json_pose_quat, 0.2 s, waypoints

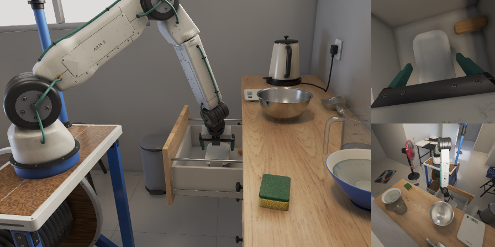R 679 425 88, 0 49 -87, 100 0 0, 110. Camera 765 -697 663, -17 91 -38, 98 17 -5
{"arm": {"position": [0.679, 0.425, 0.088], "rotation": [0.180, -0.684, -0.683, -0.181], "gripper": 0.110}}

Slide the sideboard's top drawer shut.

{"arm": {"position": [0.680, 0.425, 0.134], "gripper": 0.070}}
